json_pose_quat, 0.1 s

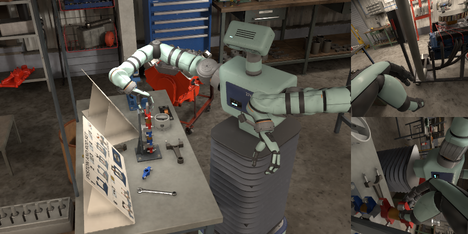R 389 -332 228, 22 52 -83, -90 43 3, 10, tips 11 25 105, 20 47 105, 6 50 105. L 450 342 336, 48 -1 -88, -1 -100 1, 38, tips 13 -14 105, 20 -65 105, 5 -64 106. Base. Camera 1229 813 1074, -56 -63 -53, -74 67 -2
{"right": {"position": [0.389, -0.332, 0.228], "rotation": [0.240, -0.504, 0.812, 0.169], "gripper": 0.010, "thumb": [0.011, 0.025, 0.105], "index": [0.020, 0.047, 0.105], "middle": [0.006, 0.050, 0.105]}, "left": {"position": [0.450, 0.342, 0.336], "rotation": [0.005, 0.969, -0.005, 0.245], "gripper": 0.038, "thumb": [0.013, -0.014, 0.105], "index": [0.020, -0.065, 0.105], "middle": [0.005, -0.064, 0.106]}, "base": [0.000, 0.000, 0.000]}

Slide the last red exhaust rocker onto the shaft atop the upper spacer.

{"right": {"position": [0.389, -0.333, 0.227], "gripper": 0.012, "middle": [0.007, 0.050, 0.105]}, "left": {"index": [0.020, -0.064, 0.105]}}
